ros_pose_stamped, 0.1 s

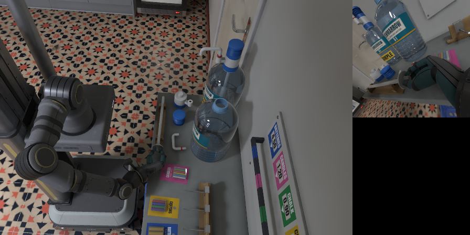R 373 -67 41, 7 97 -21, 99 -9 -8, 8, tips 13 27 104, 20 48 105, 5 48 105. Base. Camera 407 -597 1010, 3 58 -81, 100 1 5
pose: {position: {x: 0.3729, y: -0.0673, z: 0.0406}, orientation: {x: -0.590, y: -0.508, z: -0.442, w: 0.446}}
gripper: {position: 0.0082}
thumb: {thumb_x: 0.0132, thumb_y: 0.0272, thumb_z: 0.1042}
index: {index_x: 0.0198, index_y: 0.0480, index_z: 0.1049}
middle: {middle_x: 0.0049, middle_y: 0.0482, middle_z: 0.1054}
base: {forward: 0.0000, left: 0.0000, turn_left: 0.000}

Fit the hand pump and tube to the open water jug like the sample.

pose: {position: {x: 0.3725, y: -0.0676, z: 0.0868}, orientation: {x: -0.604, y: -0.512, z: -0.431, w: 0.433}}
gripper: {position: 0.0000}
thumb: {thumb_x: 0.0142, thumb_y: 0.0422, thumb_z: 0.0992}
index: {index_x: 0.0185, index_y: 0.0416, index_z: 0.1023}
middle: {middle_x: 0.0046, middle_y: 0.0397, middle_z: 0.1016}
